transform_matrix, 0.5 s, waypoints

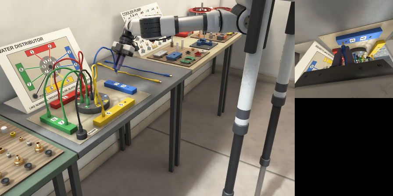R 786 220 94, -8 56 -82, -98 -19 -4, 13. Base. Camera -303 1047 641, 64 -61 -47, -70 -72 -2
matrix: 0.175 -0.982 -0.076 0.786 -0.806 -0.187 0.561 0.220 -0.565 -0.037 -0.824 0.094; gripper: 0.013
base: 0.000 0.000 0.000

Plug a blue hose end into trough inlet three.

matrix: 0.081 -0.994 -0.071 0.771 -0.704 -0.108 0.702 0.257 -0.705 -0.007 -0.709 0.079; gripper: 0.000
base: -0.001 0.000 0.000
